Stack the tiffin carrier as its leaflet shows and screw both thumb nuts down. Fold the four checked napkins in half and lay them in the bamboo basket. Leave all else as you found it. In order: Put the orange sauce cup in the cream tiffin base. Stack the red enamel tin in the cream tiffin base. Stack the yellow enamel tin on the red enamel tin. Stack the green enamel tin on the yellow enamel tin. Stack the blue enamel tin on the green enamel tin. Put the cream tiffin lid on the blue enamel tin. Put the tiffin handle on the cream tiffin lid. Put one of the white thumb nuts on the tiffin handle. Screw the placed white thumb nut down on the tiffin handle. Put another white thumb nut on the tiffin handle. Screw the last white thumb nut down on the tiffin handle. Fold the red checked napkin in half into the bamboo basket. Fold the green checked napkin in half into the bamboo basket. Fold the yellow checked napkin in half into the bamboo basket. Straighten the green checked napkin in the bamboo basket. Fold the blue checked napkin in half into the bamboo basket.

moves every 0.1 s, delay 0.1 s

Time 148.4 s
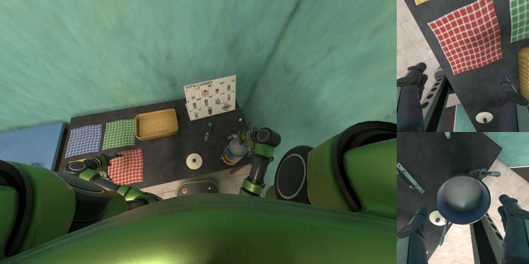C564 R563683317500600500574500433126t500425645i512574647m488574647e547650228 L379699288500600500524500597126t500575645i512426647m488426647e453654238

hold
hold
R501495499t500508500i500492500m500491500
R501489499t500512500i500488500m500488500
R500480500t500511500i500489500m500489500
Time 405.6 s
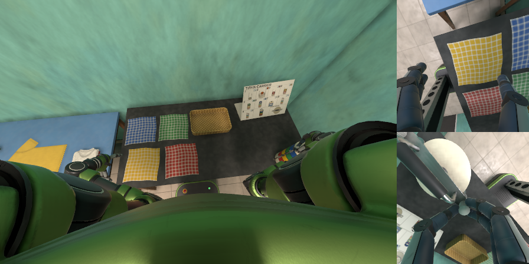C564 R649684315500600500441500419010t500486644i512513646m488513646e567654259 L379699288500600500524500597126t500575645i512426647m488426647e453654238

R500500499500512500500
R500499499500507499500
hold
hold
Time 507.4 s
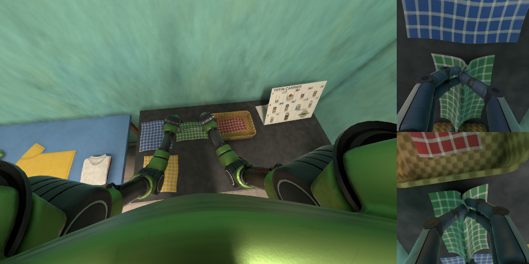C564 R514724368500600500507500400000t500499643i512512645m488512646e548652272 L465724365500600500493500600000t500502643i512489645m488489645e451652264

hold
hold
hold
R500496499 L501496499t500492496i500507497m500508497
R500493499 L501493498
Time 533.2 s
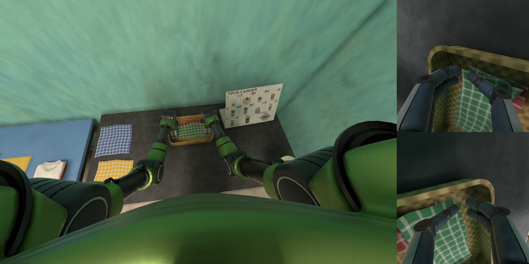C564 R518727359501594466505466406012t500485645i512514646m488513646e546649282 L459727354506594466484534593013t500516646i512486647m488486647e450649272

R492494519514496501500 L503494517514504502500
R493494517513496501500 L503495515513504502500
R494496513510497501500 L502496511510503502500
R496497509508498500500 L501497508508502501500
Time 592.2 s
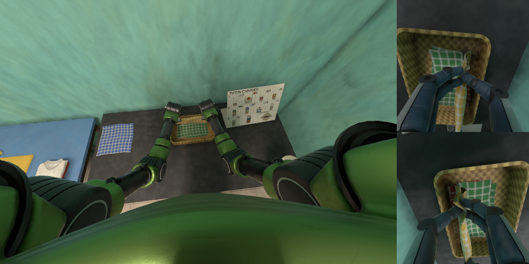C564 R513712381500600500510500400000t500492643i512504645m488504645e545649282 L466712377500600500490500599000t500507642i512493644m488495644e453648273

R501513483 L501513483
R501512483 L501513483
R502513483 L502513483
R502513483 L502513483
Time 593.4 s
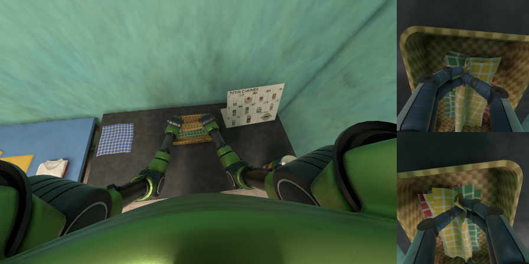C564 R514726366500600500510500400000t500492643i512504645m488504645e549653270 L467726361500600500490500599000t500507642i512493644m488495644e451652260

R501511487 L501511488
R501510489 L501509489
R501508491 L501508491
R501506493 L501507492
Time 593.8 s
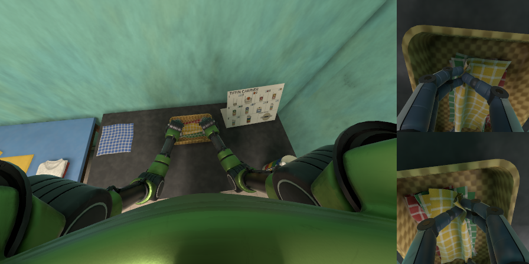C564 R515729362500600500510500400000t500492643i512504645m488504645e550653267 L468729358500600500490500599000t500507642i512493644m488495644e451653258

R501505494 L501505494
R501503495 L500504495
R500502496
hold
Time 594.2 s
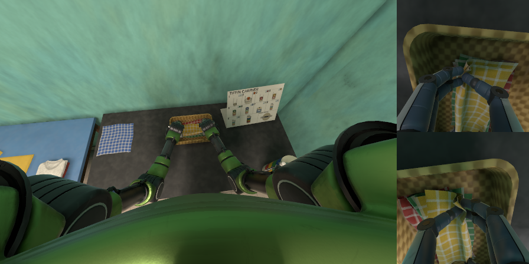C564 R515731361500600500510500400000t500492643i512504645m488504645e551653266 L468731356500600500490500599000t500507642i512493644m488495644e451653257

hold
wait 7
Rt500503499i500498499m500498499 Lt500499500i500501500m500501500
Rt500494501i500508501m500507501 Lt500507502i500494501m500492501
Rt500488502i500515501m500514501 Lt500513503i500488502m500486502
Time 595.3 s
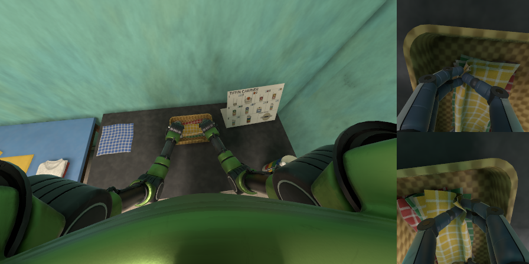C564 R515731360500600500510500400000t500492643i512504645m488505645e551653266 L468731356500600500490500599000t500507642i512493645m488494644e451653257

Rt500487502i500515501m500515501 Lt500513503i500488502m500487502
Ri500510501m500510501
Rt500496501
hold
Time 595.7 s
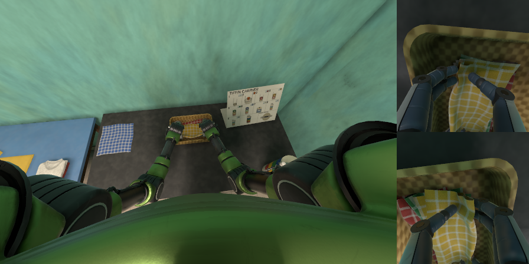C564 R515731360500600500510500400023t500479645i512519646m488519646e551653266 L468731356500600500490500599022t500520645i512481646m488481646e451653257

Lt500501500m500499500
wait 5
R500498499 L501497499
R500496499 L501495498
R500493498 L501493498
R501490498 L500490498
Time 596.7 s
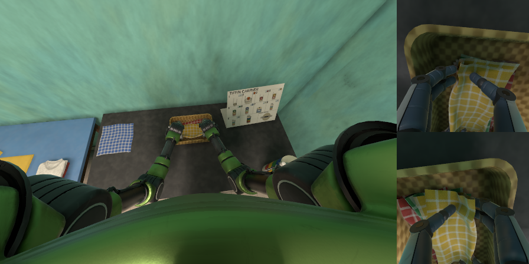C564 R515731360500600500510500400024t500478646i512520646m488520647e551653266 L468731356500600500490500599024t500521645i512480646m488480646e451653256

R500487497 L500487498
R500485497 L500486497
R500485497 L500486496
R500487497 L500487497
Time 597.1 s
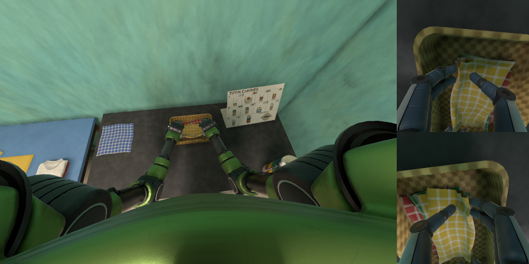C564 R515727360500600500510500400024t500478646i512520646m488520647e551654264 L468727355500600500490500599024t500521645i512480646m488480646e450653255

R500490497 L500489497
R501493497 L500492498
hold
R500497499
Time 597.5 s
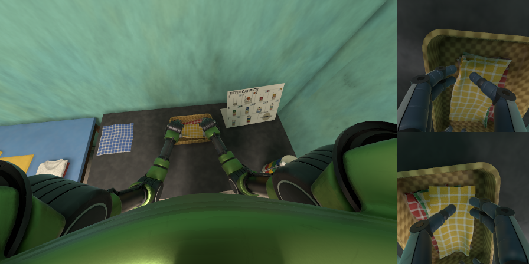C564 R515724359500600500510500400024t500478646i512520646m488520647e552654263 L468724355500600500490500599024t500521645i512480646m488480646e450653254

hold
hold
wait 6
R501500501t500503500i500497500m500497500 L500497499
R501500504t500504499i500498499m500498499 L500495499
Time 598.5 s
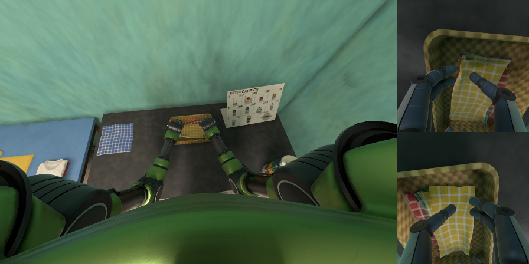C564 R515723359500600500510500400023t500479646i512519647m488519647e552654264 L468723354500600500490500599024t500521645i512480646m488480646e450653254

R501500507t500503500i500498500m500498500 L500492499
R501500510t500504498i500497499m500497499 L500489498
R501501513t500500501i500499500m500499500 L499486498
R502501517500500500500t500503499i500498499m500498499 L499484497
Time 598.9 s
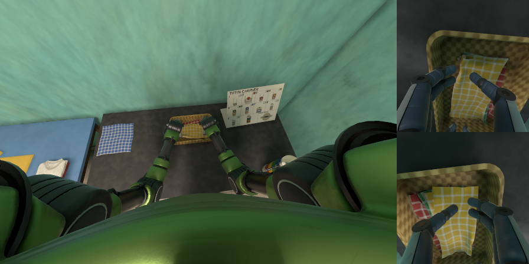C564 R515724362500600500510500400016t500483645i512516646m488516646e551653266 L468720354500600500490500599024t500521645i512480646m488480646e450654253

R502501520499500500500t500498501i500501501m500501501 L499482495
R502501523t500499501 L499481492
R502502525t500498501i500501501 L499480488
R503503526 L498481485
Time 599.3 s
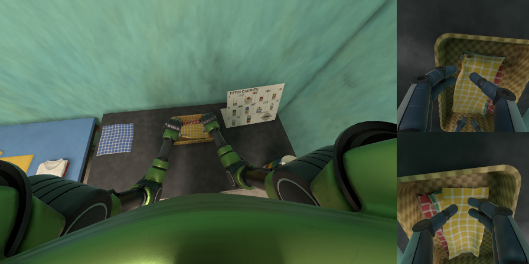C564 R516724370500600499510499401019t500482646i512517647m488517647e548652273 L467714352500600500490500599024t500521645i512480646m488480646e449654250

R503505524 L498482482
R502507522500500500500 L498483481
R501510517 L499485482
R500513513 L499487483
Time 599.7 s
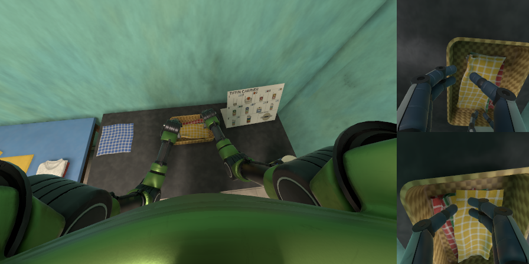C564 R517727377500600498510498401019t500482646i512517647m488517647e546649282 L467709347500600500490500599024t500521645i512480646m488480646e448654245

R500514507 L499489486
R500513504 L499490488
R501510501 L499492491
R500507500 L500494492
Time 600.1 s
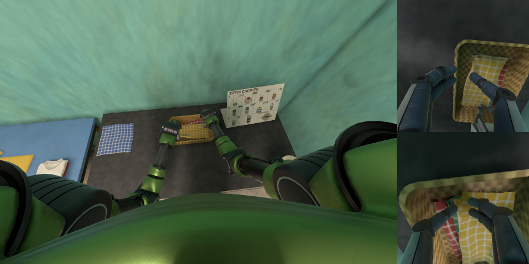C564 R517731379500600498510498401019t500482646i512517647m488517647e545648285 L467705343500600500490500599024t500521645i512480646m488480646e447654241

R500504499
R500502499 L500498497
hold
hold
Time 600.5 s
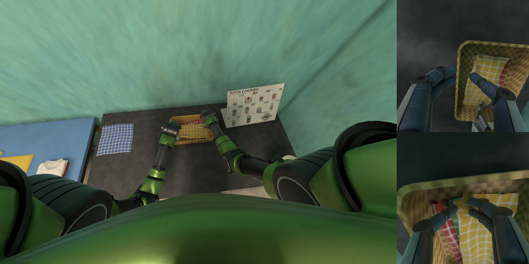C564 R517733380500600499510499401019t500482646i512517647m488517647e545648286 L466705342500600500490500599024t500521645i512480646m488480646e447654240

hold
R500500499
R500501499
R500502499
hold
R500502499
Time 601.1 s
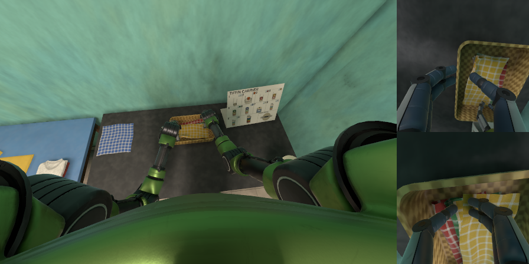C564 R516733380500600499510499401019t500482646i512517647m488517647e545648286 L466705342500600500490500599024t500521645i512480646m488480646e447654241

hold
hold
R501500499
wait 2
R500500499t500500499
hold
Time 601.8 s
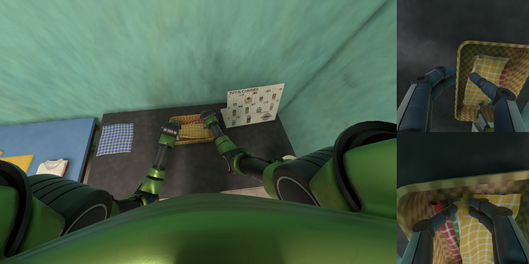C564 R517734380500600498510499401018t500482645i512517647m488517647e545648286 L466705342500600500490500599024t500521645i512480646m488480646e447654241

R500501499
hold
hold
Rt500500501
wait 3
Rt500504500i500496500m500495500
R500500500t500505500i500495500
R500500501t500505500i500495500m500494500
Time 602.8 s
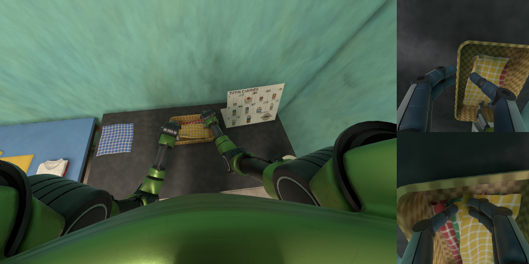C564 R517734380500600499510499401014t500484645i512516647m488515647e545648286 L466705342500600500490500599024t500521645i512480646m488480646e447654241

R500500503t500505500i500495500m500494500
R500500503t500505500i500495500m500494500
R500500503t500505500i500495500m500494500
R499500503t500505500i500495500m500494499
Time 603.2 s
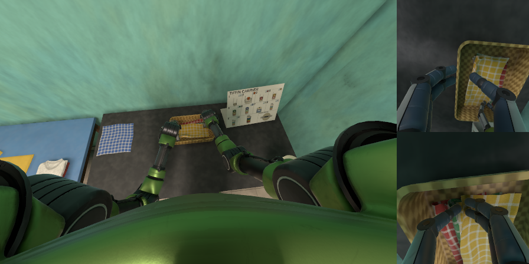C564 R517734381500600498510498401003t500490645i512510647m488509647e545647288 L466705342500600500490500599024t500521645i512480646m488480646e447654241

Rt500505500i500495500m500493499
R500501502t500506500i500494500m500493499
Rt500506499i500493499m500493499
Rt500502499i500495499m500497499
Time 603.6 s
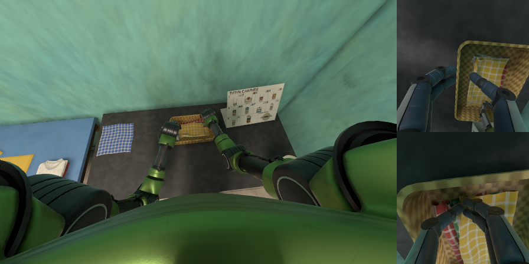C564 R516734382500600499510499401000t500493647i512507648m488506648e544646289 L466705342500600500490500599024t500521645i512480646m488480646e447654241

Rt500507497i500494497m500493497
Rt500511495i500491496m500490496
Rt500514493i500490495m500489495
Rt500513494m500489495
hold
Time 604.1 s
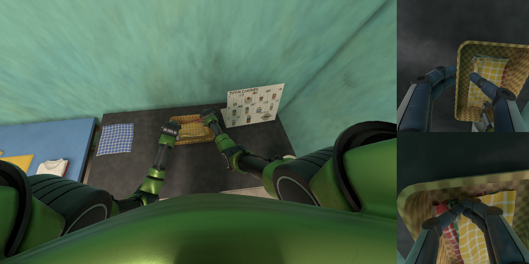C564 R516734382500600499510499401000t500494646i512506647m488505648e544646289 L466705342500600500490500599024t500521645i512480646m488480646e447654241

hold
hold
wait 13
R500499498
R500496499
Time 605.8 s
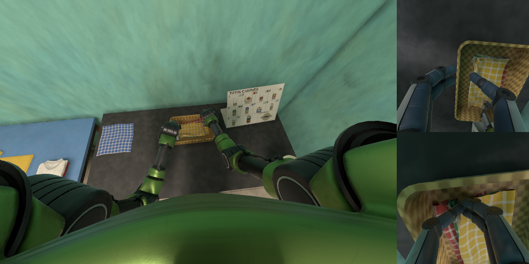C564 R516734382500600499510499400000t500494646i512506647m488505648e544646289 L466705342500600500490500599024t500521645i512480646m488480646e447654241

R500495499
R500495499
R500496499
hold
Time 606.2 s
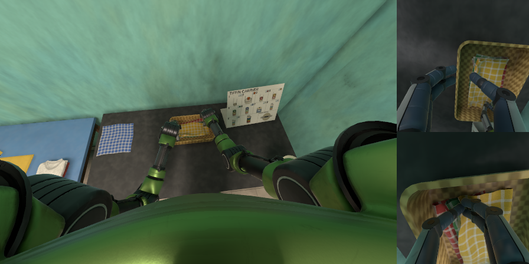C564 R516733382500600499510499401000t500495646i512505647m488505648e544647288 L466705342500600500490500599024t500521645i512480646m488480646e447654240

hold
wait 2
R501497499
R501495499t500507496i500495497m500494497
R500493498t500496498i500504499m500504498
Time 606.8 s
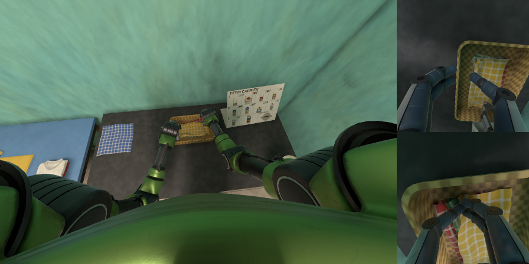C564 R516732382500600498510499401000t500495646i512506647m488505648e545647288 L466705342500600500490500599024t500521645i512480646m488480646e447654240

R500491498t500488499i500511500m500512499
R500489498t500486500i500513500m500513499
R500487497
R499485494t500495500i500505500m500505500
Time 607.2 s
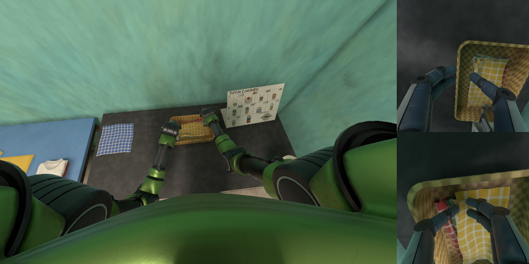C564 R516729381500600499510499400018t500482645i512517646m488517646e545648286 L466705342500600500490500599024t500521645i512480646m488480646e447654241

R499484491t500499500i500501500
R499483489
R499483488501500500500
R499485487
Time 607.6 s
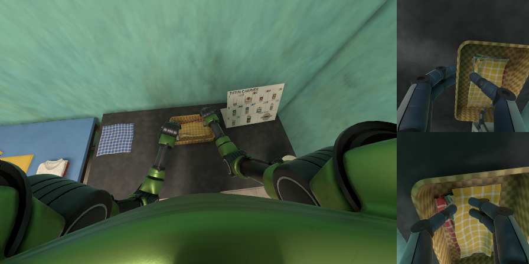C564 R516724378500600499510499401021t500481645i512518646m488518646e546649282 L466705342500600500490500599024t500521645i512480646m488480646e447654241

R499486488
R499489490
R499490492
R499492494
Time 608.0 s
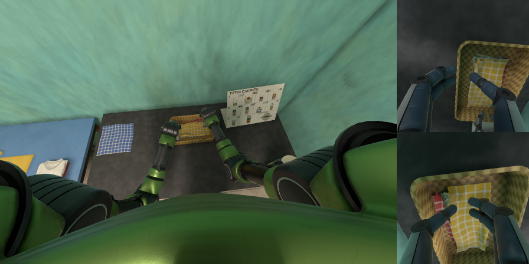C564 R516720375500600500510500400021t500481645i512518646m488518646e547651278 L466705342500600500490500599024t500521645i512480646m488480646e447654241

R499494495
hold
R500498498
R500499498501500500500
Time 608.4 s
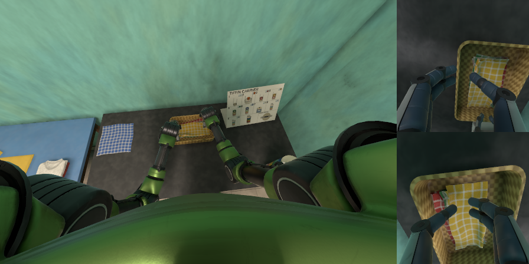C564 R515718374500600499510499400021t500481645i512518646m488518646e548651277 L466705342500600500490500599024t500521645i512480646m488480646e447654241

hold
hold
hold
hold
hold
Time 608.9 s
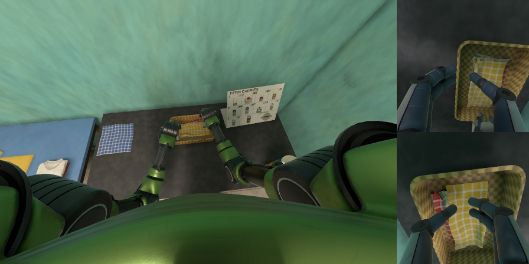C564 R515718374500600500510500400021t500481645i512518646m488518646e548651276 L466705342500600500490500599024t500521645i512480646m488480646e447654241

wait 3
R501496498t500492500i500508500m500508500 Lt500508500i500492500m500492500
R501493496t500483500i500517500m500517500 L501498498t500516500i500484500m500484500
R501489493t500477500i500524500m500523500 L501497497t500521500i500478500m500478500
R500485490 L501495497t500516500
R500481486 L501494496
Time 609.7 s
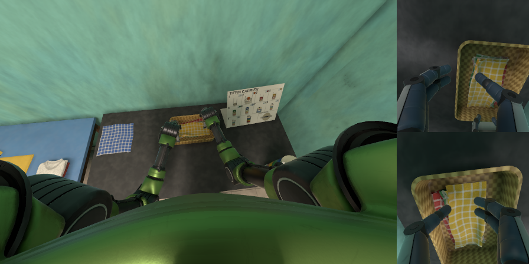C564 R516716373500600500510500400057t500462646i512536647m488536646e548652274 L467704341500600500490500599058t500538646i512463647m488463647e447654240

R500477484i500504500 L501493496
R501474479 L502493495
R501474474 L502492495
R501475469 L502491494
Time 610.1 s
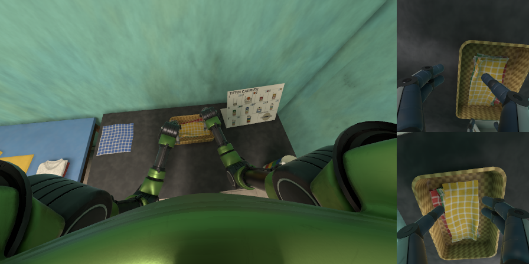C564 R516709368500600501510501400069t500456645i512543647m488542646e550653268 L467702340500600500490500599070t500544646i512457647m488457646e447654240

R501478464 L502490494
R502481462 L502490494
R502483461 L502491494
R502485464 L502491495
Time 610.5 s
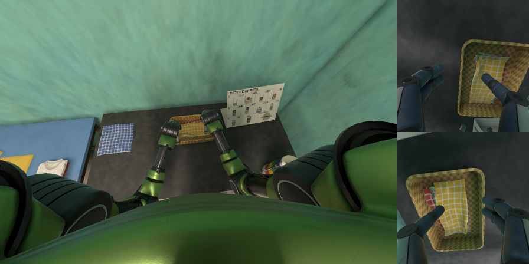C564 R516702356500600501510501400069t500456645i512543647m488542646e554654259 L468699339500600500490500599070t500544646i512457647m488457646e446654239

R502486467 L501492495
R501488472 L501493496
R501490476 L501494496
R501493482
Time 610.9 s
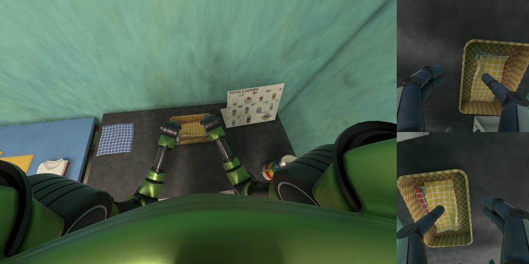C564 R517698346500600501510501400069t500456645i512543647m488542646e557654251 L468697338500600500490500599070t500544646i512457647m488457646e446654238

R501495486 L501497498
R500497491
hold
hold
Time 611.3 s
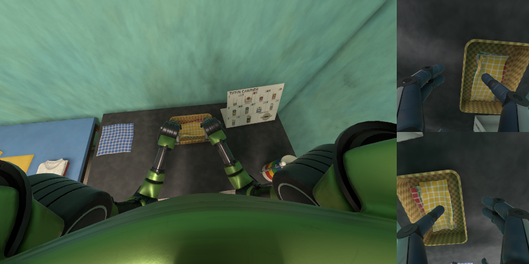C564 R517696342500600500510500400069t500456645i512543647m488542646e559654249 L468696337500600500490500599070t500544646i512457647m488457646e446654238

hold
hold
B498505500
B495513500
B492522500
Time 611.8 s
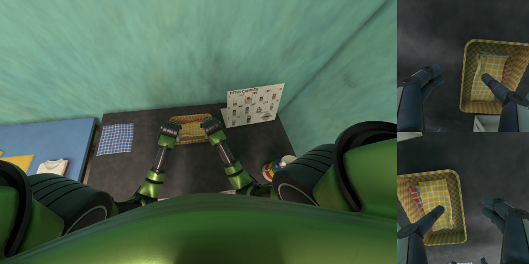C564 R516696342500600500510500400069t500456645i512543647m488542646e556654248 L468696337500600500490500599070t500544646i512457647m488457646e444654237

B489531500
B486539501
B484546501
B482552501
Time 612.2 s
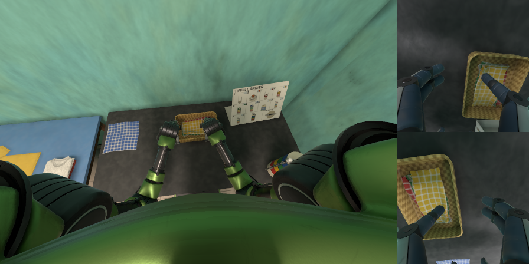C564 R516696342500600500510500400069t500456645i512543647m488542646e555654248 L467696337500600500490500599070t500544646i512457647m488457646e442654236

B479557501
B478561501
B478563500
B477564500
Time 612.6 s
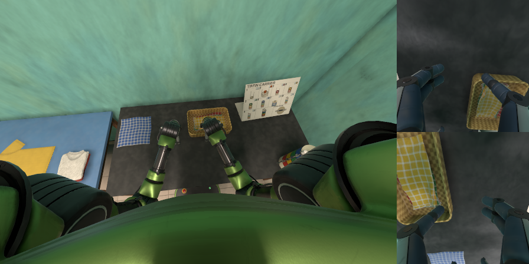C564 R516696342500600500510500400069t500456645i512543647m488542646e555654247 L468696337500600500490500599070t500544646i512457647m488457646e442654236

B477563501
B478561501
B479558501
B480554501
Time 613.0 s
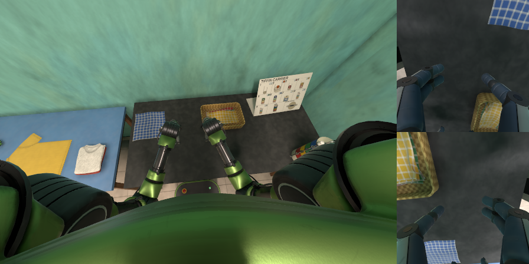C564 R517696342500600500510500400069t500456645i512543647m488542646e556654248 L469696338500600500490500599070t500544646i512457647m488457646e444654237

B483548501
B485542500
B488534500
B491526500
